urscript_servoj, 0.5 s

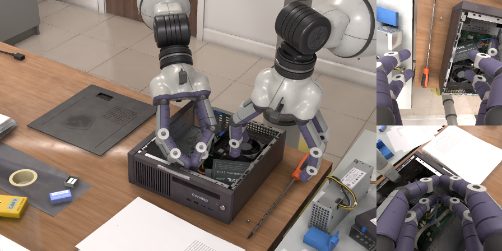R joints 78 -9 -82 38 78 -41 89, 1016 258 90, 47 55 -69, 73 -68 -5, 0, tips 29 -9 235, 29 10 236, -29 13 236, -29 -13 237. L joints 81 31 -68 53 -101 99 -56, 912 428 128, -3 -10 -99, 24 -97 9, 146, tips 30 86 235, 29 -86 234, -29 -86 235, -29 86 234. Torso joints 589. Camera 1924 924 930, -67 -50 -55, -61 79 2
servoj([1.3622, -0.1523, -1.4269, 0.6641, 1.3642, -0.7091, 1.5528]) # right
rq_move(255) # right
set_thumb([0.029, -0.009, 0.235]) # right
set_index([0.029, 0.010, 0.236]) # right
set_middle([-0.029, 0.013, 0.236]) # right
set_ring([-0.029, -0.013, 0.237]) # right
servoj([1.4120, 0.5351, -1.1812, 0.9314, -1.7621, 1.7261, -0.9710]) # left
rq_move(71) # left
set_thumb([0.030, 0.086, 0.235]) # left
set_index([0.029, -0.086, 0.234]) # left
set_middle([-0.029, -0.086, 0.235]) # left
set_ring([-0.029, 0.086, 0.234]) # left
set_torso([0.589])

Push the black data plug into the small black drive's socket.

servoj([1.3668, -0.1551, -1.4541, 0.6836, 1.3159, -0.7008, 1.6339]) # right
set_thumb([0.029, 0.008, 0.227]) # right
set_index([0.029, -0.016, 0.223]) # right
set_middle([-0.029, -0.015, 0.224]) # right
set_ring([-0.029, 0.016, 0.223]) # right
set_index([0.029, -0.086, 0.235]) # left
set_ring([-0.029, 0.086, 0.235]) # left
